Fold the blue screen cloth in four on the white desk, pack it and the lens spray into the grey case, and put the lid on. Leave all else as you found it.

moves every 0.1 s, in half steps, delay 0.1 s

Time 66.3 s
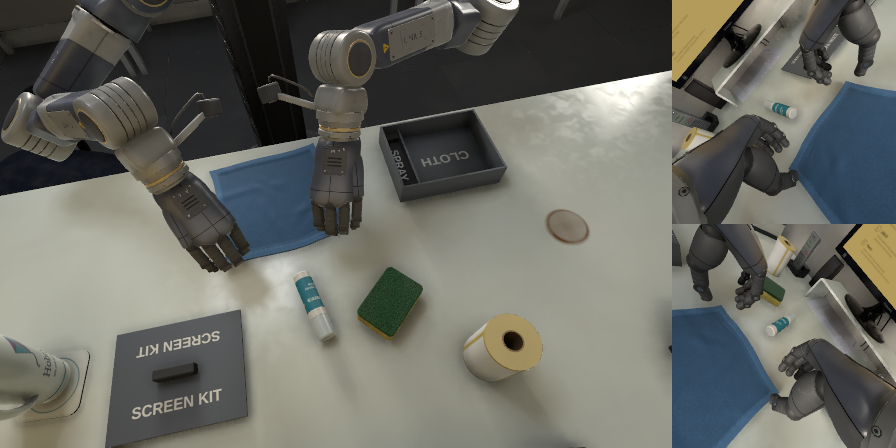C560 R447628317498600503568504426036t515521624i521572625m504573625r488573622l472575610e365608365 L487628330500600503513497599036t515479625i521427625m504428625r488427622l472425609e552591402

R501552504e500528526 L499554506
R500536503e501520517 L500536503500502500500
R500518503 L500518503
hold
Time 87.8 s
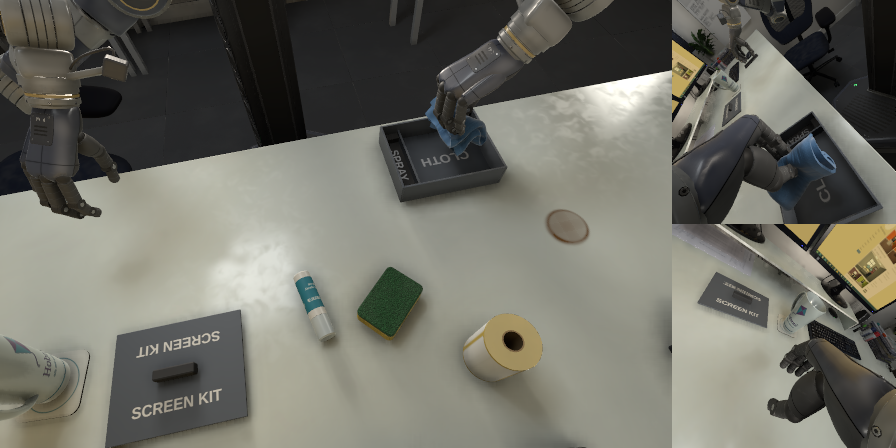C560 R399612331500600500480500402050t515514625i521579625m504579625r488580622l472582609e348604390 L543614368499600500598501520009t516473625i522449626m503450627r487452622l472451610e576588441

hold
hold
hold
L500500503502500499500
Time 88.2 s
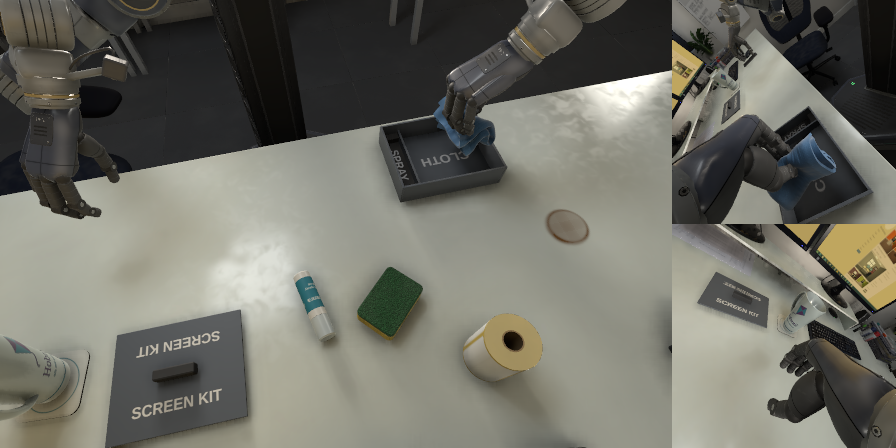C560 R399612331500600500480500402050t515514624i521579625m504579625r488580622l472582609e348604390 L544614368500600500598500520009t516473625i522449626m503450627r487452622l472451610e577588441

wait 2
L498498501
L498500501
L500514500
L499532498
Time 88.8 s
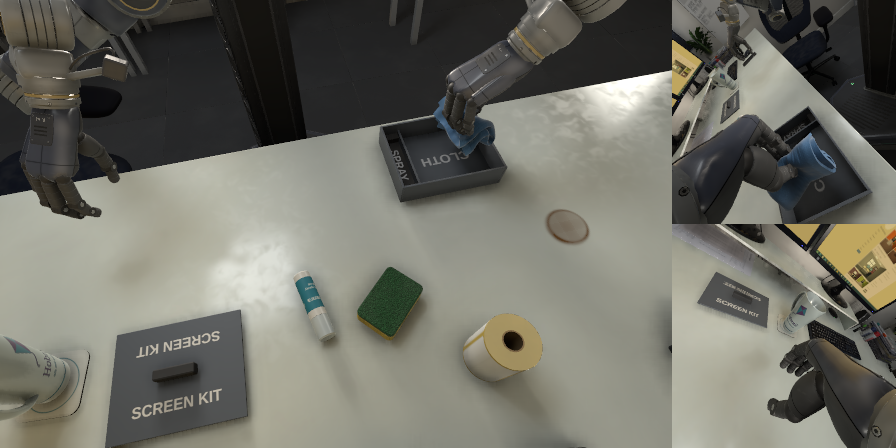C560 R399612331500600500480500402050t515514625i521579625m504579625r488580622l472582609e348604390 L544615368500600500598500520009t516473625i522449626m503450627r487452622l472451610e576588441

L496550498e495522507
L496562498e492528506
L497562500499500498500e491530508
L498554501e492526506
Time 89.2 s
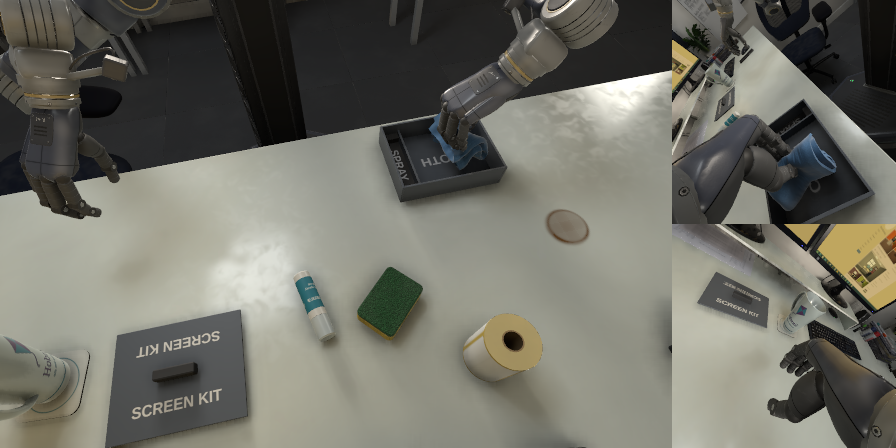C560 R399612331500600500480500402050t515514625i521579625m504579625r488580622l472582609e348604390 L543627367500600500598500520009t516473625i522449626m503450627r487452622l472451610e575594442

L500538503e494520505
L501524502e496512501
L500512500e498504501
hold
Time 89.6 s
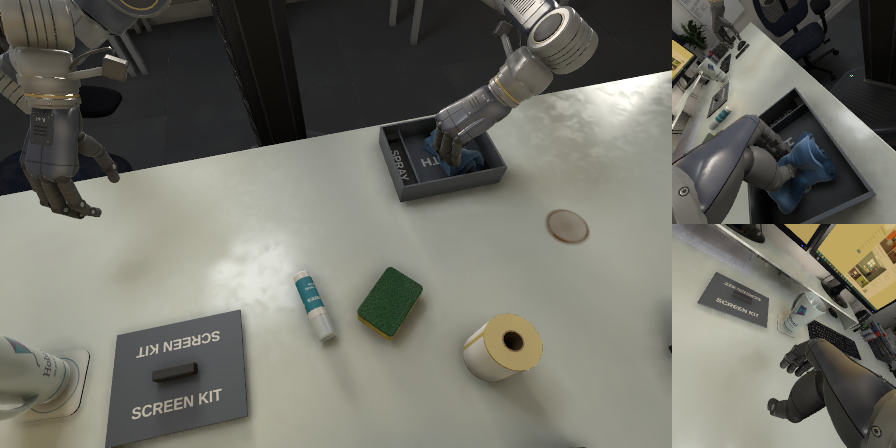C560 R399612331500600500480500402050t515514624i521579625m504579625r488580622l472582609e348604390 L543634367500600500598500520009t516473625i522449626m503451626r487452622l472451610e574597443

hold
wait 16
Rt500498500i500502501m500501500r500499500
Rt500492501i501510502m500506501r500490497l501497500
Rt500483501i502519501m501515502r501470483l503480496
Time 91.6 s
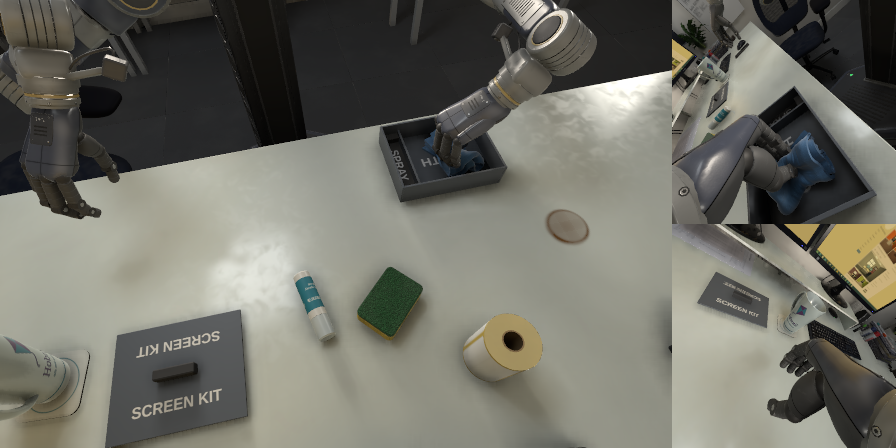C560 R399612331500600500480500402056t515512625i521583626m504581626r488577621l472581609e348604390 L543634367500600500598500520009t516473625i522449626m503451626r487452622l472451610e574597443

Rt500478499i502518499m502522500r502463463l507460478
Rt500482497i502515497m502520499r502474452l506464461
Rr501491465l503482459
Rt500496499l501497477
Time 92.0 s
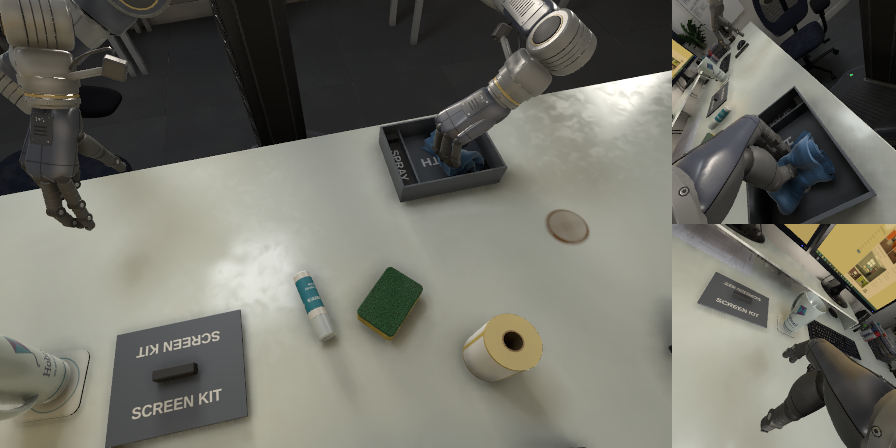C560 R399612331500600500480500402096t515489623i524605625m506605626r490540571l479538571e348604390 L543634367500600500598500520009t516473625i522449626m503451626r487452622l472451610e574597443

Rr500501496
R501498502t500505501i500498500m500499499r500500498l500501496 Lt506449474
R517496496499506498500t500512502i500490501m500490500r500500499 Lt504457482i497519491m501507495r499494501l498494501
R538492490499512498500t500514501i500486501m500488500e506466438 Lt501485496i500490502m500484501r498477503l496478503
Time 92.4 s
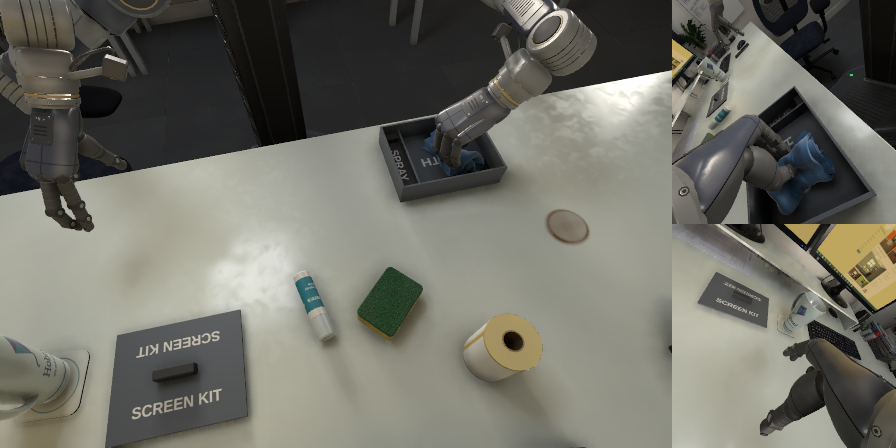C560 R400611331500600500478500402095t515493624i524601625m506603625r490540566l479539561e348604388 L543634367501600500598500520009t516473625i522449626m503450626r487451622l472450610e574597443

R565488478500522500500t500511500i500487500m500488500e512424392 Lt499517500i500466501m500463500r498462501l499461500
R588486469501530502500i500488500m500488500e536392354 Lt499527500i500466500r501469499l502465497
R601488466500534500500i500495500m500488500e570386349 L498500501t499532499i498473497m502476498r503479497
R606492465499536498500i500495500m500495500e587384369 Lt500523497i498479494m502480496r504483496l503492497
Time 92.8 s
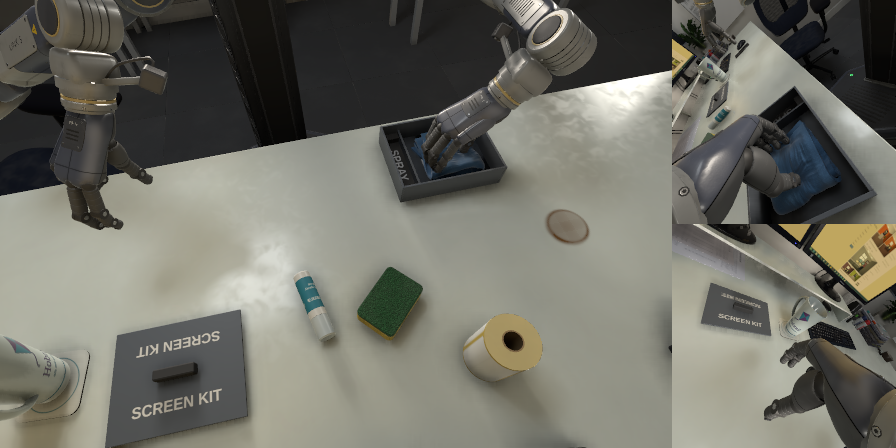C560 R418609324499600500459500409066t515505626i524585625m506586625r490540566l478539560e356583360 L543634367500600500598500521064t515494625i522414627m503416626r487414623l471409609e574597443

R604498466499536498500t500503499i500496500m500496500e604394391 L500498503t500516496i498484494m502483496r503486496
R604504466499536498500t500501500i500498500e617414412 Li500495499m501489498r500495499
R604510466499536498500t501515500i500492500m500491499r500500498l501500498e623440430 L500494503498500501500i501505502m499501501r499503501
R603516467500534500500t500504500i500499500m500499500r500501500l500500499e625452447 Lt500488503i501514504m499507503r498512502l499503501
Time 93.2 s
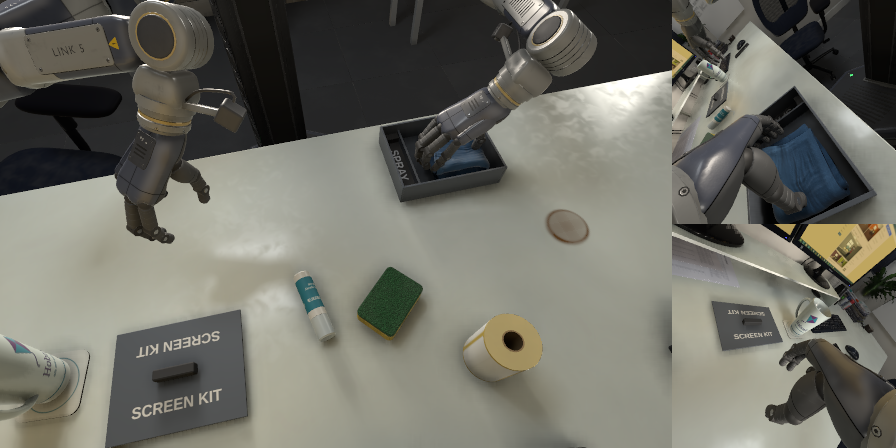C560 R440610316499600500435500424057t515509625i524581625m506580625r490540566l479539560e381564340 L543634367500600500598500520093t515509622i521403624m505400623r489403620l473409609e574597443

R600524467502534499500t500503500i500501500r500500501e627458463 L498496501t500476504i500517502m499510502
R599528466499536498500r500500501e629458477 Lt501466501i500518500m500510501
R597532467499536498500e633468489 L498496501t501474499i500513499m500507500r500503500
R595538468499534498500e632482500 Lt501486498i500509499m500508500r500507500l500504499
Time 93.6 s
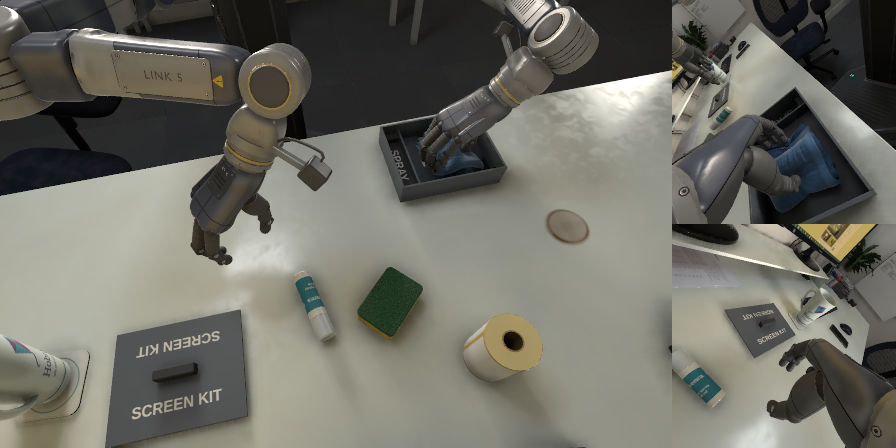C560 R462617309499600501417500444054t515512625i524582625m506581625r490540566l478539559e410555334 L543633367500600499598500520044t516477624i521424625m504412625r487413621l473414610e574597443

R581534472499528498500e616492508 L498496501t500495498i500509499m500511499r500514500l500511499
R560524479499522498500e584506511 Lt500500499m500510499r500514500l500512499
R532514489499512498500 L497496503t499502500i500504500m500507500r500510500l500508499
R510506497499504498500 Lt499503501r500506500l500505500
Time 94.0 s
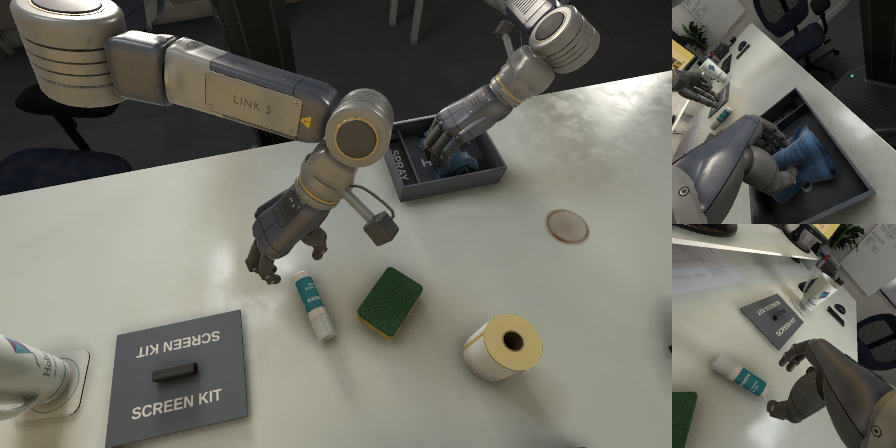C560 R476623304499600500409500458054t515512625i524582625m506581625r490540566l478539559e429556336 L544633367500600499598500520033t516475623i521431624m504424624r487429622l473427609e574596444

L498496501t499502501r500504500l500503500
L498496501m500501500r500503500l500503500
L498492501i500502500m500501500r500503500
L498486501l500502500
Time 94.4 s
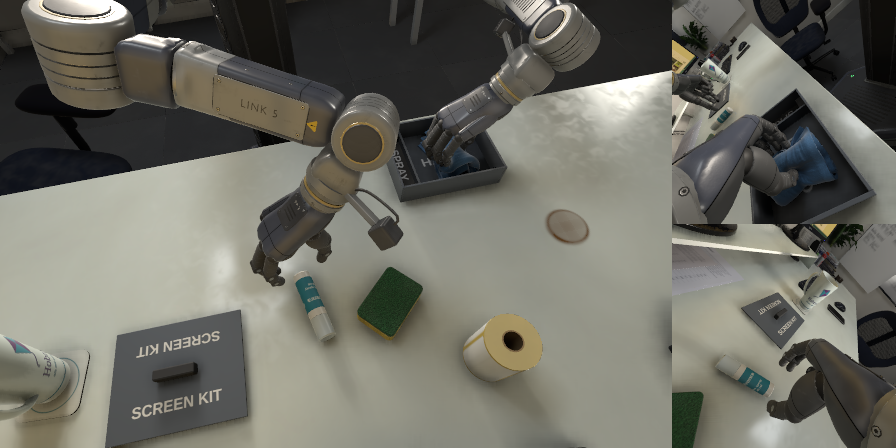C560 R477623303500600500409500459054t515512625i524582625m506581625r490540566l478539559e429556336 L543632367500600499598500521035t515478624i521432625m504425625r487433622l473431609e574596443

L498474501m500501500
L498462501m500501500r500501500l500501500
L503444503500498500500l500501500
L511428507500494500500m500501500r500501500e512462498
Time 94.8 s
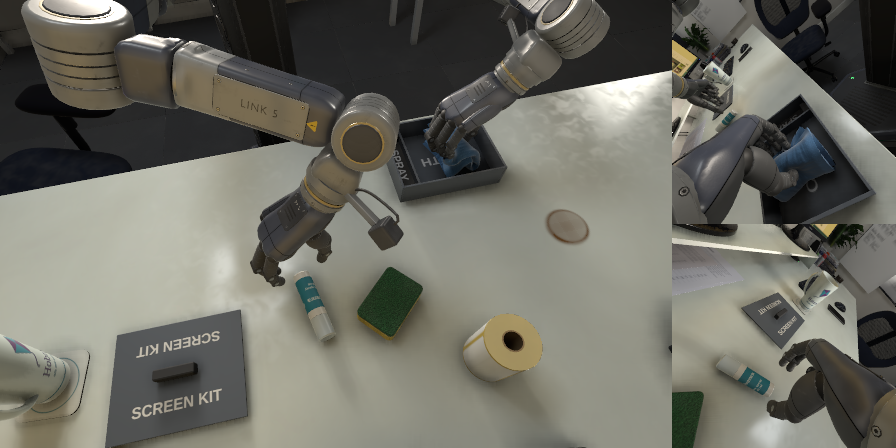C560 R477623303500600500409500459054t515512625i524582625m506581625r490540566l478539559e429556336 L544624367500600499598500521034t515478624i521432625m504426625r487434622l473432609e575593443

L535434520500480500500e514466527
L565452538500462500500e514482561
L586474548500450500500e509496580
L593490550500446500500l500501500e502506584
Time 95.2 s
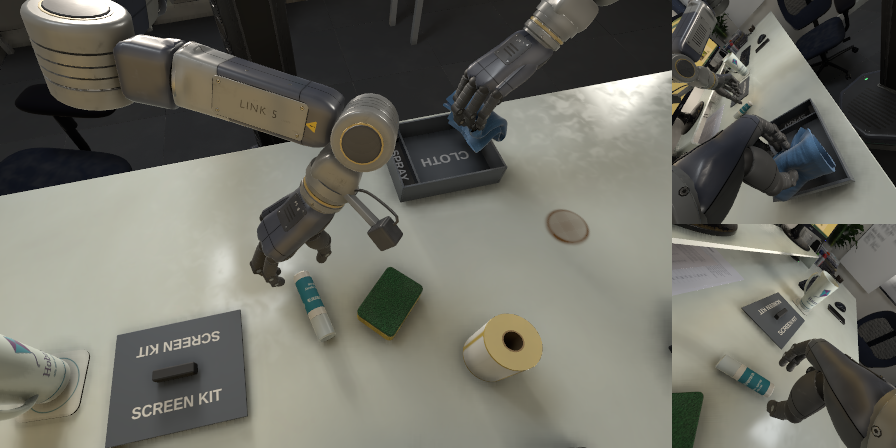C560 R477623304500600500409500459054t515512625i524582625m506581625r490540566l478539559e429556336 L557613374500600499589500545034t515478624i521432625m504427625r487435622l472433609e578588454

L594504552500446500500e495510582
L593512550500446500500e490512576
L578512542500452500500
L558510533502464499500
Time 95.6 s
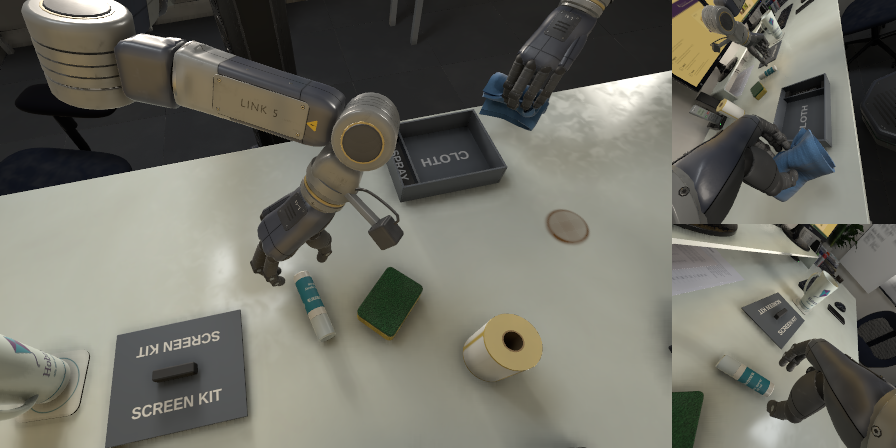C560 R477623304500600500409500459054t515512625i524582625m506581625r490540566l478539559e429556336 L577615384500600499565501576034t515478624i521433625m504427625r487435622l472434609e576591471

L534506519502480499500
hold
hold
hold
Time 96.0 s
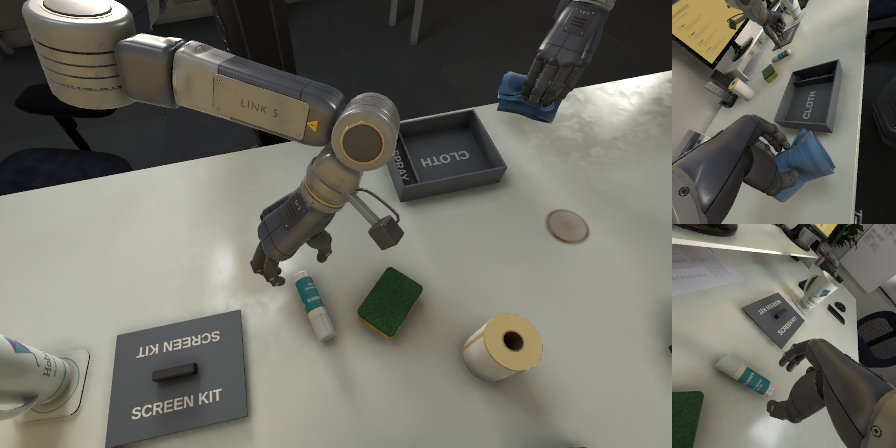C560 R477623303500600500409500459054t515512625i524582625m506581625r490540566l478539559e429556336 L581616387500600500558500582034t515478624i521433625m504427625r487435622l472434609e575592474

hold
L498498501
R496498501
hold
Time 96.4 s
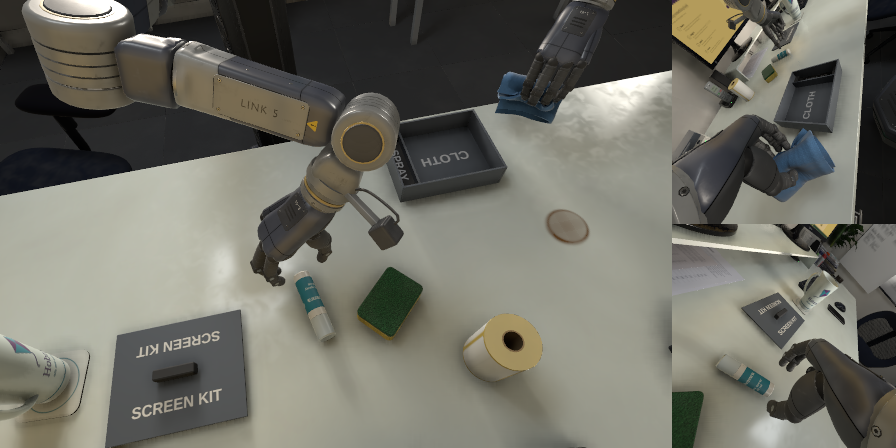C560 R477623304500600500409500459054t515512625i524582625m506581625r490540566l478539559e429556336 L581616387500600500558500581034t515478624i521433625m504427625r487435622l472434609e575592474

R496500501
R496500501
hold
hold
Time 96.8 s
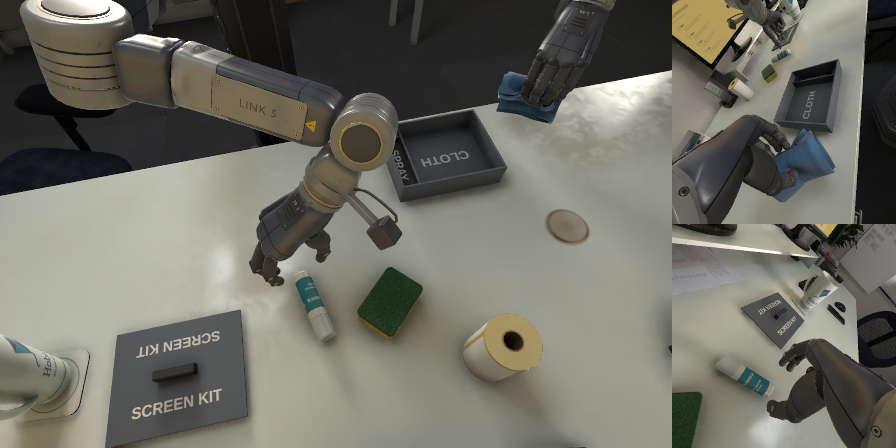C560 R476623304500600500409500459054t515512625i524582625m506581625r490540566l478539559e428556336 L581616387500600500558500581034t515478624i521433625m504427625r487435622l472434609e575592474

hold
hold
L481496492500508500500t501496499i500503500m500501500
L463496484500518500500t502482496i500510498m500505499
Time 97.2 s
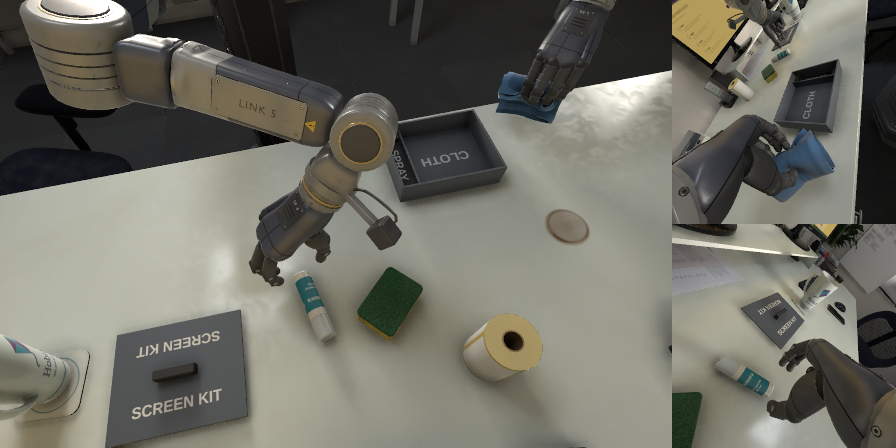C560 R476623304500600500409500459054t515512625i524582625m506581625r490540566l478539559e428556336 L580616386500600500560500580033t515478624i521433625m504427625r487435622l472434609e575592473

L444496473500530500500t503467489i499518495m500510498r500501500e509492464
L428494466500540500500t505459481i499523491m500513496r500502500l500501500e511490450
L423492463500544500500t504465482i499522491m500512496r500504500l500503500e509492438
L423494463500542500500t503467483i500524491m500510497r500505500l500504500e506492435
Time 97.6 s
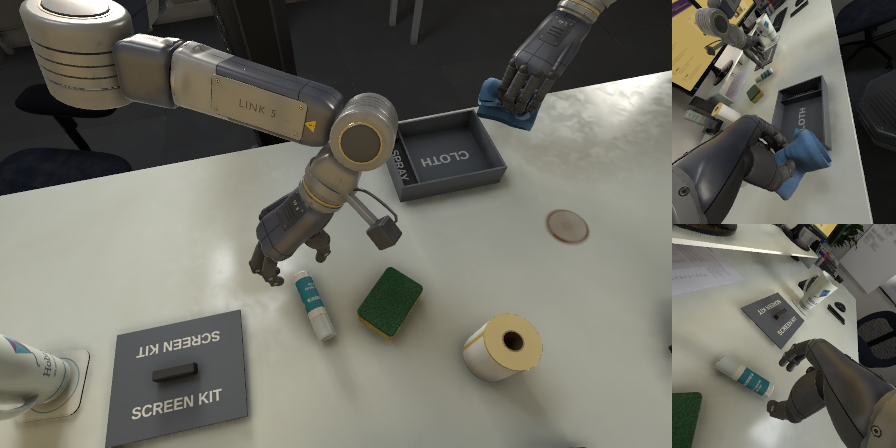C560 R476623303500600500409500459054t515512625i524582625m506581625r490540566l478539559e428556336 L566615379500600500579500561013t518464622i519437624m504435623r487437622l472435609e577590463

L424494464500542500500t503467482i501525490m500510497r500505500l500504500e504490432
L424494464500542500500t502466482i501527490m501510497r500504500l500504500e500492428
L427500464500542500500t501465481i499527489m501511496r500504500l500504500e496492426
L431510466500538500500i501528489e493496431
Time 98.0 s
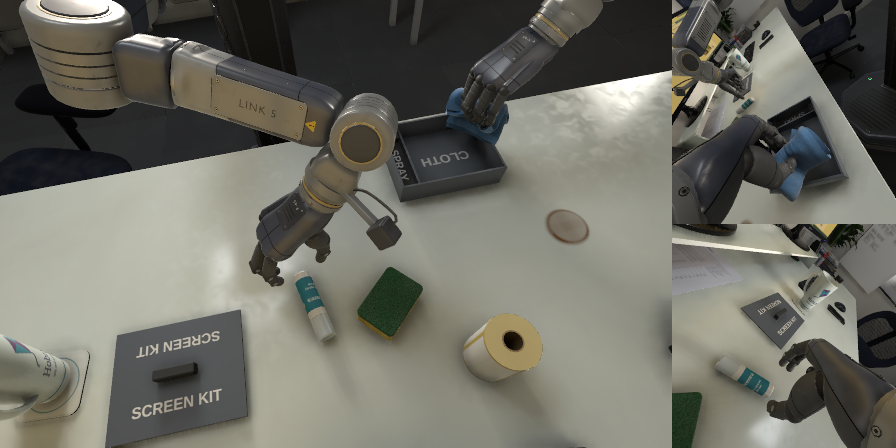C560 R476623303500600500409500459054t515512625i524582625m506581625r490540566l478539559e428556336 L550614371500600500595500532010t519463622i517437625m504438624r487441622l472440609e577588448

L453528477500526500500t501469484i502527490m500510497r500503499l500503500
L477548491499512498500t499473487i501524491m500508498r500503499
L492556499499504498500t497477490i500522492l500502500
L497556503t496482493i500519494m501505498r500503500l500502500
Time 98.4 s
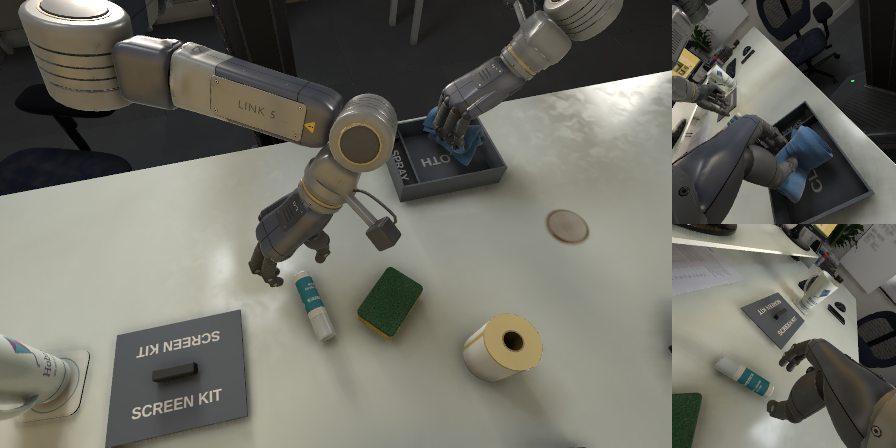C560 R476623303500600500409500459054t515512625i524582625m506581625r490540566l478539559e428556336 L543624367500600500598500520010t521464623i518438626m504440624r487444622l472443609e575593442

L498548501t496487496i502515496m501503499e494520505
L500540500t495491498i501513497m500502500e495514504
L500530500t494493498i500511497e496512501
L498520501t494493498i500510497m500502500r501502500
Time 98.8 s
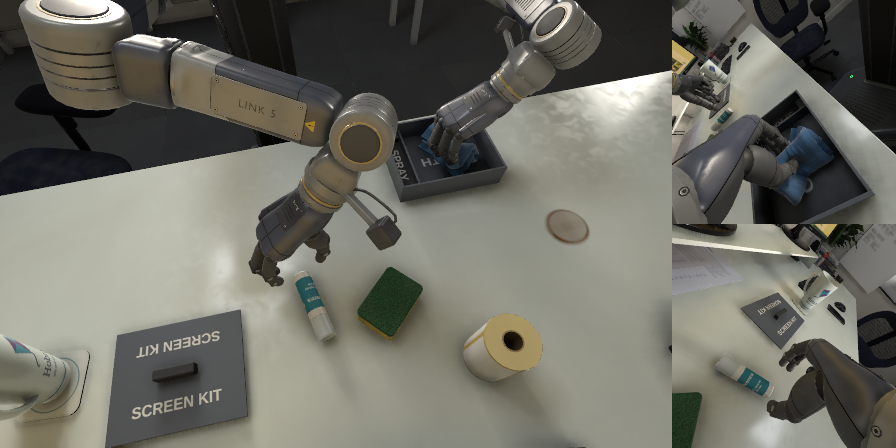C560 R476623303500600500409500459054t515512625i524582625m506581625r490540566l478539559e428556336 L543633367500600499598500520013t521467624i521439627m504439625r487446622l472445609e574597444

L498512501t494494499i500509498l500501500
Lt495495499i500508498m500501500
Lt495495499i500507498r500501499
Lt495495499
Lt495496499
hold
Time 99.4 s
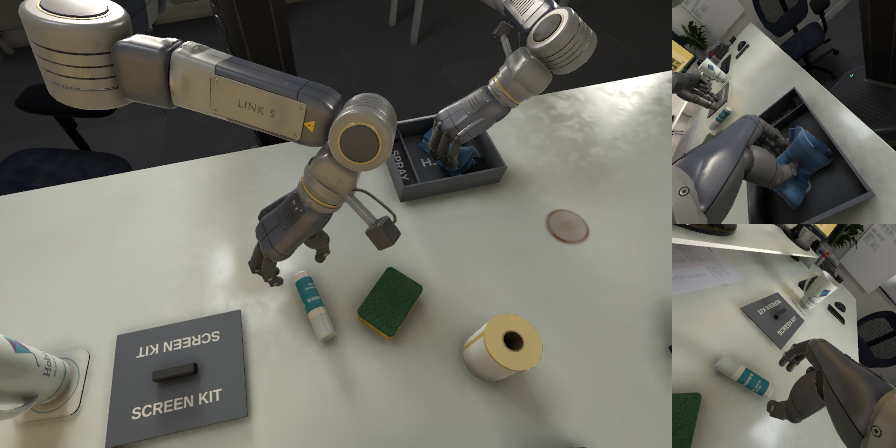C560 R476623304500600500409500459054t515512625i524582625m506581625r490540566l478539559e428556336 L543634367500600499598500520015t520470625i521440627m504440625r487447622l472446609e574597444

Li499506498
Lr500501500
Lt495496499i500505498m500499500
Lt495504500i500496500m500492501r499491502l499491502
Lt495518501i500480501m500479502r500479502l498476502
Lt496526500i500475500m500475501r500469500l500467499
L498502501t498525499i500473498m500482499r501476499l501476498
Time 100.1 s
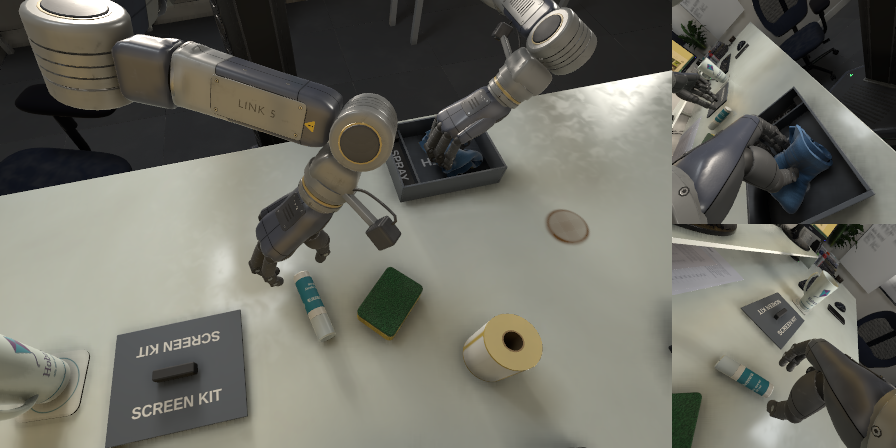C560 R476623303500600500409500459054t515512625i524582625m506581625r490540566l478539559e428556336 L543634367500600500598500520048t516484626i521423627m504420627r487426624l470422612e574597444

Lt499519497i500482497m500488498l502488497
Lt500513498i500493499r500491498l502493498
Lt500508498
Lr500496499
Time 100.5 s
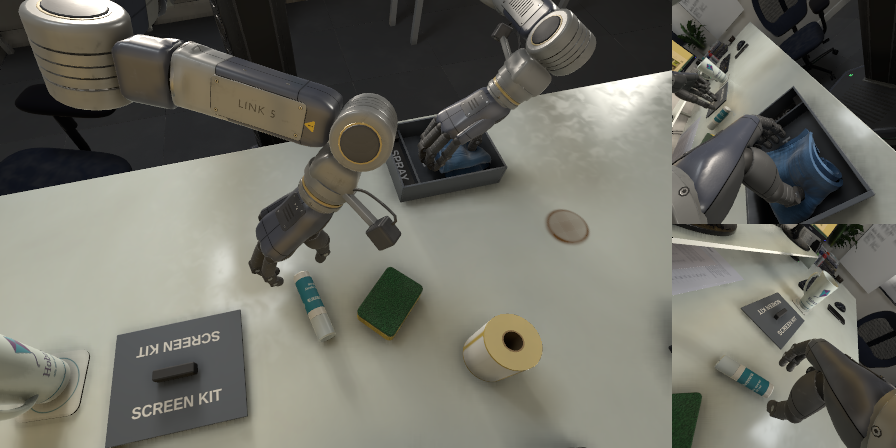C560 R476623303500600500409500459054t515512625i524582625m506581625r490540566l478539559e428556336 L543634367500600500598500520081t515503623i521407625m504408625r487409622l473409609e574597444

Li500501500
L498498501t500499500
L498496501t500498501
Lt500497501
L498496501t500497501
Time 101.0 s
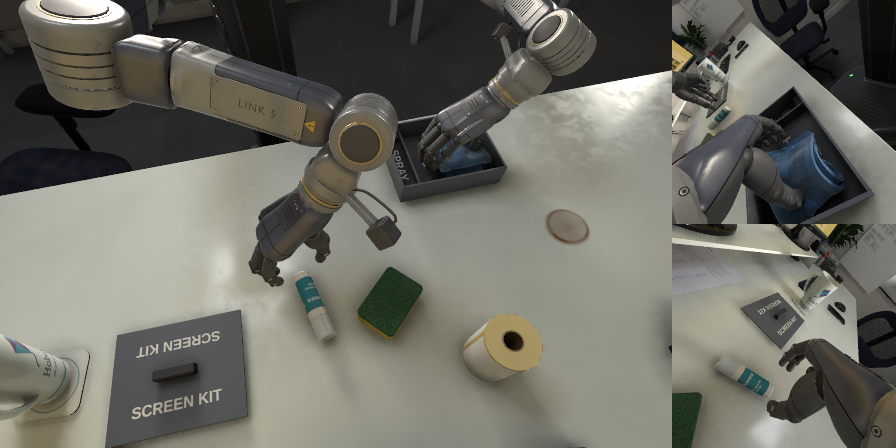C560 R476623303500600500409500459054t515512625i524582625m506581625r490540566l478539559e428556336 L543634367500600500598500520080t515503623i521408625m504408625r487408621l473408608e574597444

Lt500497500
Lt500497500
L498498501t501497500
L498496501t501497501
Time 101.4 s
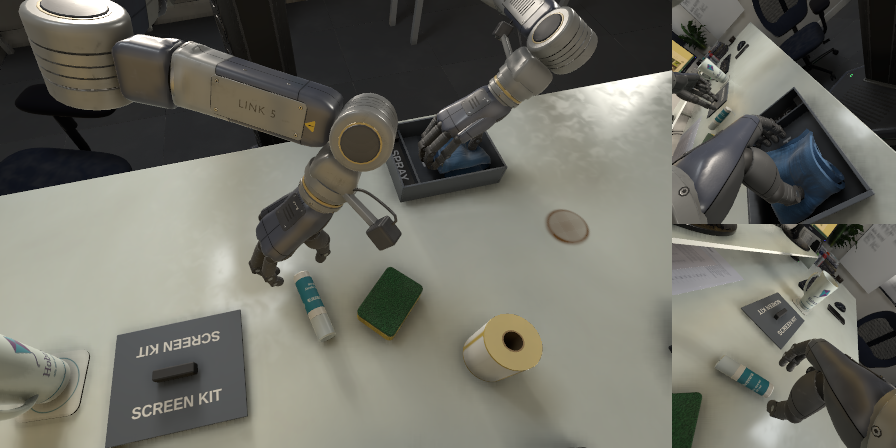C560 R476623303500600500409500459054t515512625i524582625m506581625r490540566l478539559e428556336 L543634367500600500598500520076t515500624i521408625m504408625r487408621l473408608e574597444

hold
L498496501
hold
L498496501t500501500
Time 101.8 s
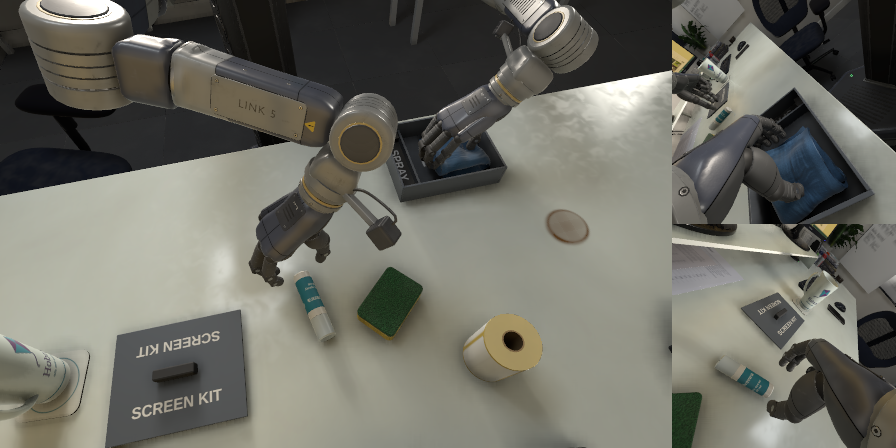C560 R476623303500600500409500459054t515512625i524582625m506581625r490540566l478539559e428556336 L544633367500600500598500520074t515497625i521408625m504408625r487408621l473408608e574597444

hold
L498496501
hold
L498496501
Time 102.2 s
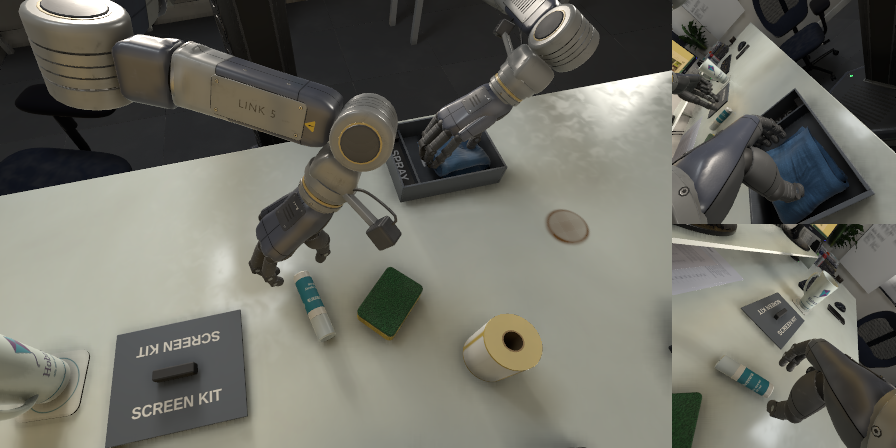C560 R476623303500600500409500459054t515512625i524582625m506581625r490540566l478539559e428556336 L544632367500600500598500520075t515498625i521408625m504408625r487408621l473408608e574597444

hold
hold
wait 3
L496500501
hold
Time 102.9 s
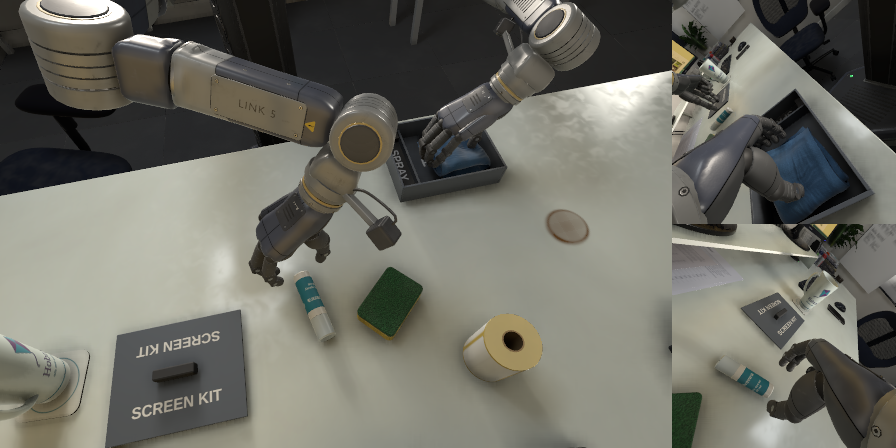C560 R476623303500600500409500459054t515512625i524582625m506581625r490540566l478539559e428556336 L543632367500600500598500520075t515498625i521408625m504408625r487408621l473408608e574597444

hold
hold
R498510501 L498492501
R498524501500502500500 L498482501
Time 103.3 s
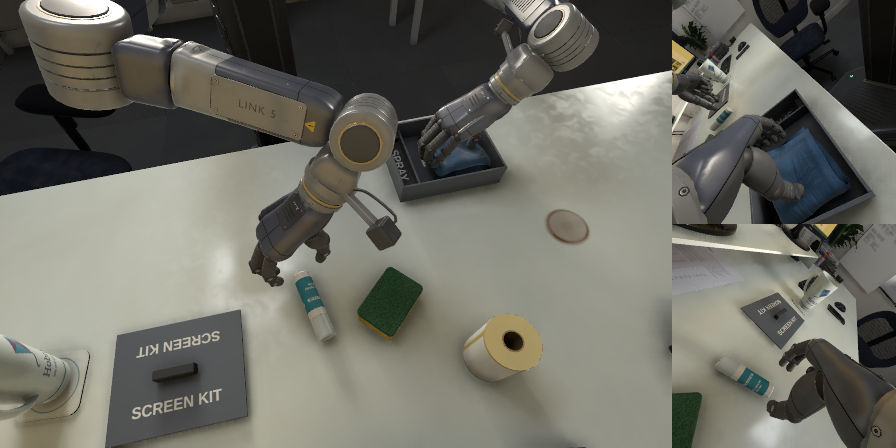C560 R476624303500600500409500459054t515512625i524582625m506581625r490540566l478539559e428556336 L543632367500600500598500520075t515498625i521408625m504408625r487408621l473408608e574596444

R498538501 L498470501
R498544501500502500500 L498456501
R497540503 L504438505500496500500e510466497
R497532503 L516428510500490500500e514460507
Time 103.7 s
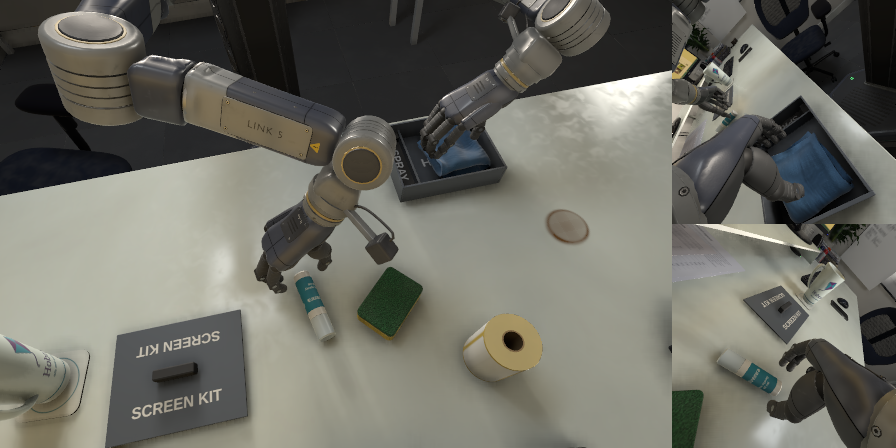C560 R476633304500600500408500460054t515512625i524582625m506581625r490540566l478539559e429562335 L544623368500600500598500521075t515498625i521408625m504408625r487408621l473408608e576592443

R500524503 L544438526500474500500e514472535
R501516502500500500500 L571458540500458500500e512488565
R498508501 L589478548500448500500e506500580
L595492549500446500500e499508584
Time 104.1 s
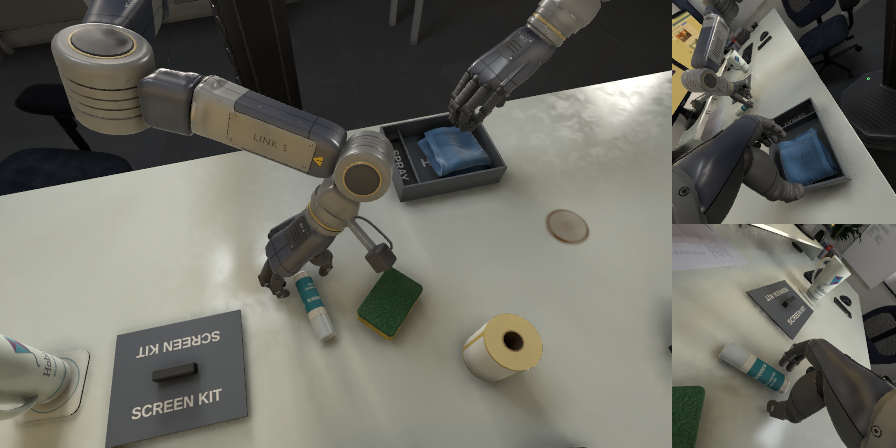C560 R476637304500600500408500460054t515512625i524582625m506581625r490540566l478539559e430564335 L558613375500600500588500548075t515498625i521408625m504408625r487408621l473408608e578588456

L595504549500446500500e494508578
L591510547500448500500e489512571
L573512541500456500500e489510553
L551508528500468500500e491506536
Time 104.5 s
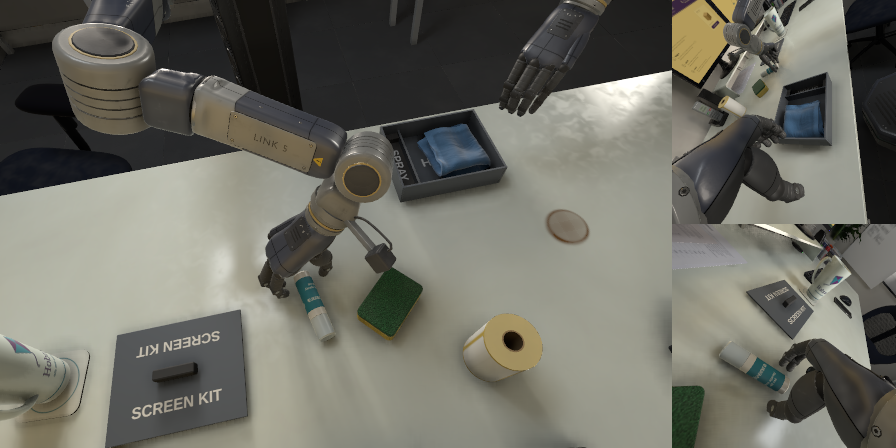C560 R476637304500600500408500460054t515512625i524582625m506581625r490540566l478539559e430564335 L577615385500600499563501577075t515498625i521408625m504408625r487408621l473408608e576591472

L526504515502484499500
hold
hold
hold
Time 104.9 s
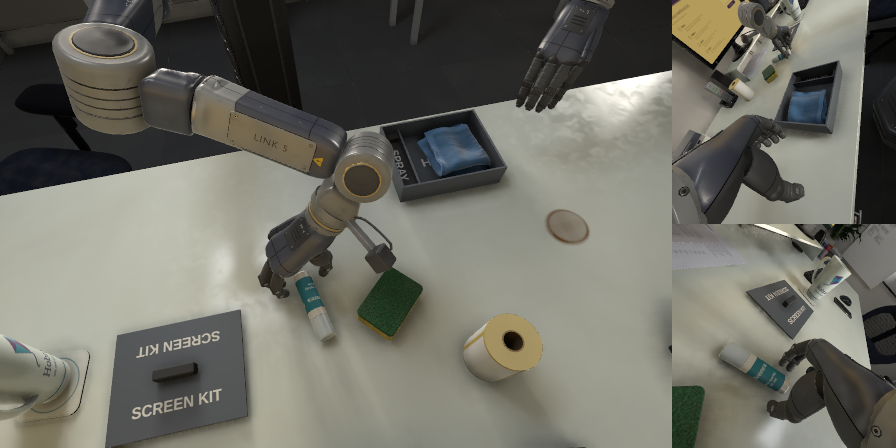C560 R476637304500600500408500460054t515512625i524582625m506581625r490540566l478539559e430564335 L581615387500600500558500582075t515498625i521408625m504408625r487408621l473408608e575591474

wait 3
L497496500
hold
L497498500
hold
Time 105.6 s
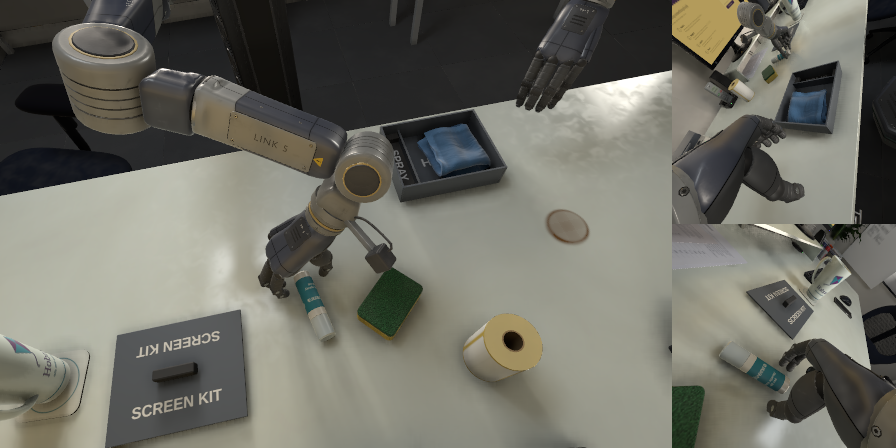C560 R476637304500600500408500460054t515512625i524582625m506581625r490540566l478539559e430564335 L581615387500600500558500581075t515498625i521408625m504408625r487408621l473408608e575591474

hold
Rt500505500i500495500m500495500
hold
Rt500505500i500495500m500495500
Rt500504500i500495500m500495500
Rt500504500i500495500m500495500
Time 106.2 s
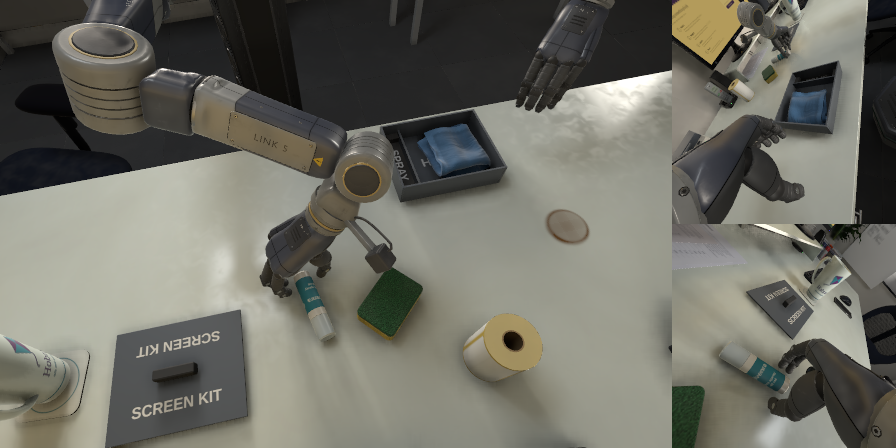C560 R476637304500600500408500460044t515517625i524576625m506576625r490540566l478539559e430564335 L581615387500600500558500581075t515498625i521408625m504408625r487408621l473408608e575591474

Rt500505500i500495500m500495500
Rt500505500i500495500m500495500
Rt500505500i500495500m500495500
Rt500505500i500495500m500495500
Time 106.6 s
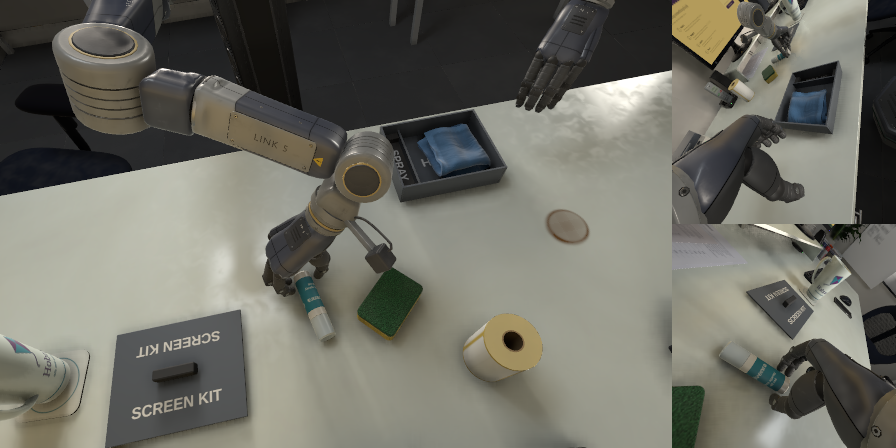C560 R476637304500600500408500460032t515523625i524569625m506569625r490540566l478539559e430564335 L581615387500600500558500581075t515498625i521408625m504408625r487408621l473408608e575591474

Rt500506500i500495500m500495500
Rt500506500i500495500m500495500
Rt500505498i500498499m500498499
Rt501514496i499494498m500495497r500500498l501500499
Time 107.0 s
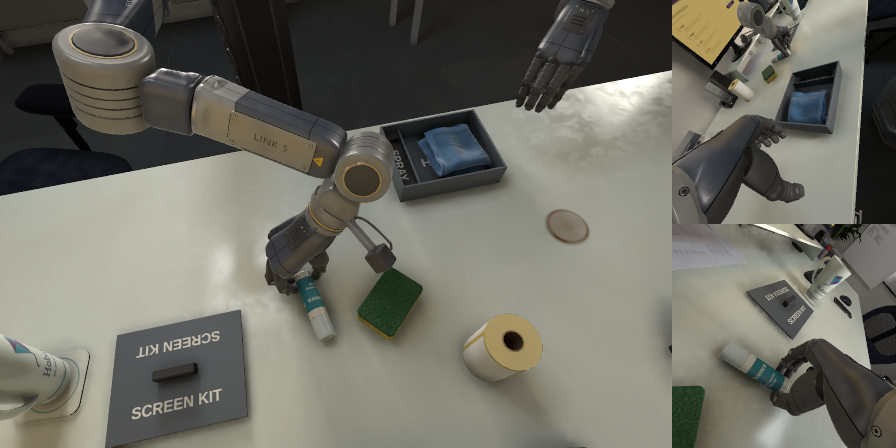C560 R476637304500600500408500460025t515526625i524565626m506565626r490540566l478539559e430564335 L581615387500600500558500581075t515498625i521408625m504408625r487408621l473408608e575591474

R498500501t501522493i499490497m500491496r500500497l501500497
R498492501t502524492i498489496m500489495r500500497
R498480501i498488497r500500497l501500497
R498460501502496499500r500500497e498476501
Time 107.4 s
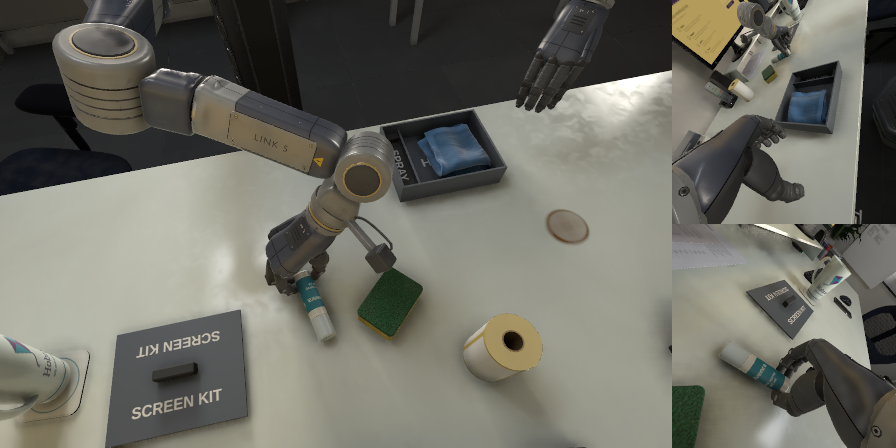C560 R476636304500600500408500460022t515528624i523565625m506565625r490540563l479539556e430563335 L581615387500600500558500581075t515498625i521408625m504408625r487408621l473408608e575591474

R500440503502488499500m499489496r500500497l501501498e490458503
R500428503504472499500i499488496r500500497l500500498
R502426506507454499500
R504430505507444499500r500501497l500500498
